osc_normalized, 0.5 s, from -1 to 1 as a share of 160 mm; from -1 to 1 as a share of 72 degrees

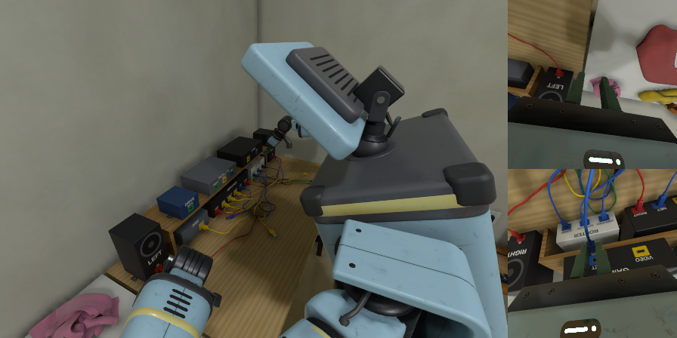R 599 -574 161, 50 1 -86, -1 100 0, 13. L 470 284 140, 50 0 -87, 0 100 0, 28. Base. Camera 111 492 706, 41 -77 -48, -89 -46 -1

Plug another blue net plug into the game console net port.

[0.112, -0.020, 0.002, 0.001, -0.006, 0.000, 1.00, 0.000, 0.000, 0.000, 0.000, 0.000, 0.000, 0.49, 0.000, 0.000, 0.000]
